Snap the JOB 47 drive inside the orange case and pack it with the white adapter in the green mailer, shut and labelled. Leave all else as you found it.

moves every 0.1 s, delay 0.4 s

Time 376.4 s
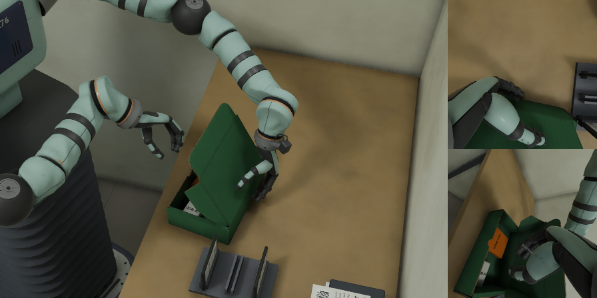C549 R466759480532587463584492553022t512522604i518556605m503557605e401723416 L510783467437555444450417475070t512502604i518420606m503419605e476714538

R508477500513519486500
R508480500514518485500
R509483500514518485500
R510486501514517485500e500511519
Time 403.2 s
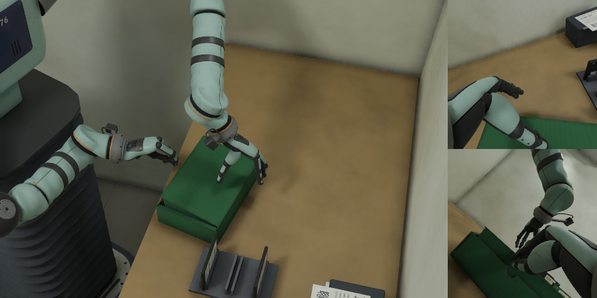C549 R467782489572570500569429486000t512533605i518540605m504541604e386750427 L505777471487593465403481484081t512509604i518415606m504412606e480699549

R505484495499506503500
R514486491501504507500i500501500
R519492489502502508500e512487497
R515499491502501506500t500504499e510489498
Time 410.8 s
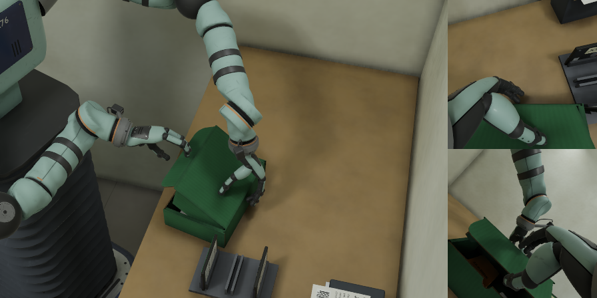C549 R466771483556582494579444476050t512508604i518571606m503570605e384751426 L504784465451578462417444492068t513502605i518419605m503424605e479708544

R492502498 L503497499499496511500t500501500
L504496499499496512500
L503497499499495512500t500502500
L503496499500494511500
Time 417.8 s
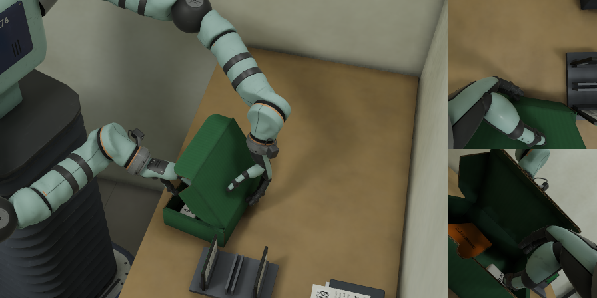C549 R476784465541591489583458464049t513508604i518570606m503570605e388747424 L505783465434557451444419481070t512502605i518419605m503419605e477713538

R497512500506500512500
R497511500504500507500
R497510500502500504500
R498510500501500503500e503497503
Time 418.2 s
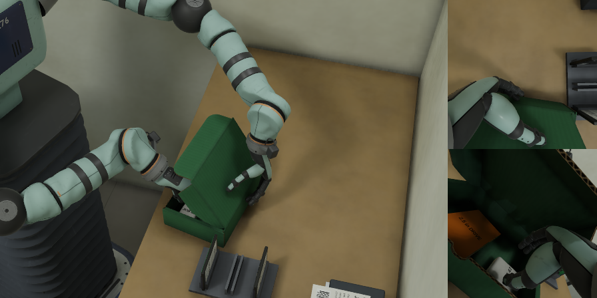C549 R478790464516599500589485458049t513508604i518570606m503570605e392745427 L505782465434557451444419481071t512502605i518419605m503419605e477713538

R498507500t500506500i500496500m500495500
hold
Ri500496500m500495500
Rt500504500i500495500m500495500
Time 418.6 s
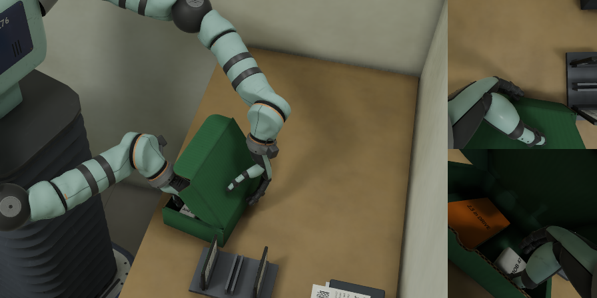C549 R477796464506600505590497457049t513508604i518570606m503570605e392745429 L505783465434557451444419481070t512502605i518419605m503419605e477713538

Rt500504500i500495500m500495500
Rt500504500i500494500m500495500
Rt500502500i500498500m500499500
Rt500508499i500496499m500499499
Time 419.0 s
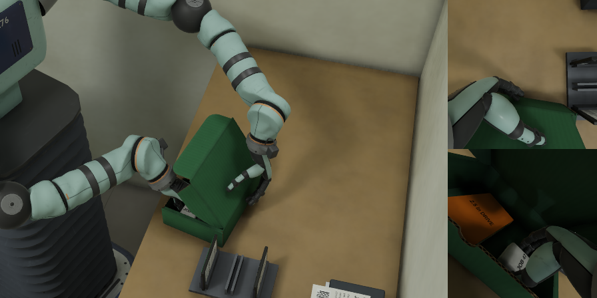C549 R477798464504600505590498457041t513513604i518567606m503566605e393744429 L505782465434557451444419481070t512502605i518419605m503419605e477713538

Rt501513498i500493498m500497499
Rt501515497i500492498
Rt501515497i499490498m500494499
hold
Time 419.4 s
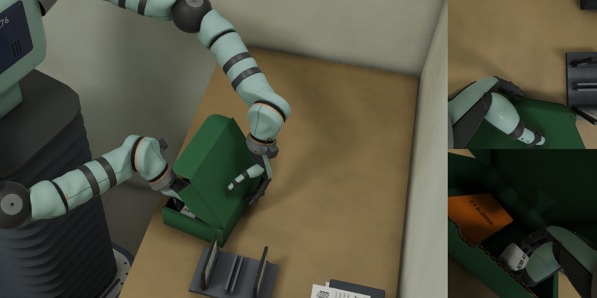C549 R477798464505600505590498457037t513514605i518564606m503563606e393744429 L505782465434557451444419481070t512502605i518419605m503419605e477713538

hold
R501498502
R503498504
R504498506
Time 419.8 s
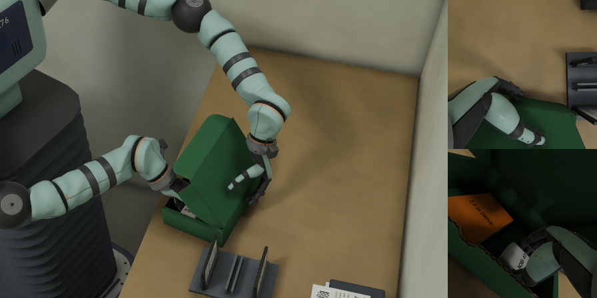C549 R477798464505600505590498457035t513515604i517563605m503563605e393744429 L505782465434557451444419481070t512502605i518419605m503419605e477713538

R504498506
R504498505
R503498504
hold
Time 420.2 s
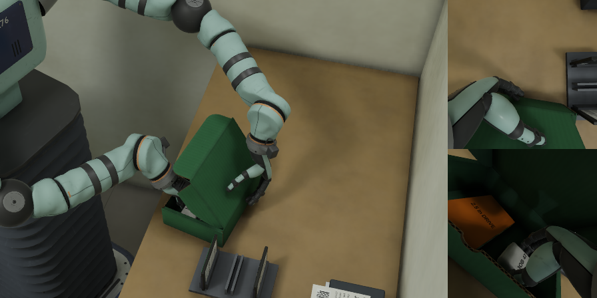C549 R479798466505600505590498457035t513515604i517563605m503563605e394743431 L505782465434557451444419481070t512502605i518419605m503419605e477713538

R499499501t500510498i500493499m500496499
Rt500504500i500498500m500499500
Rt500499500i500501500m500501500
Rt500499500i500501500m500501500
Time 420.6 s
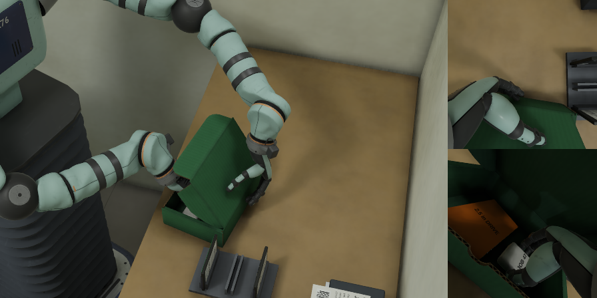C549 R480798468504600505590498457035t513515604i517563605m503563605e396743434 L505782465434557451444419481070t512502605i518419605m503419605e477713538

Rt500498500i500502500m500502500
Rt500498500i500502500m500503500
Rt500494500i500506500m500506500
Rt500495500i500505500
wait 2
R499497500
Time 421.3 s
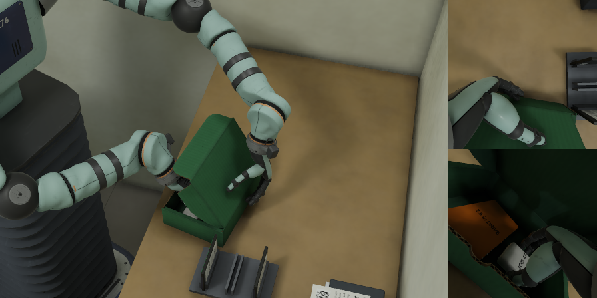C549 R480798468505600505590498457041t513512604i517566605m503566606e396743434 L505782465434557451444419481070t512502605i518419605m503419605e477713538

R498491500499500498500
R498485500498500496500t500504500i500497500m501497500
R498483500497500493500i500499500m501499500
R497482500496500490500t501508500i500496500m500498500
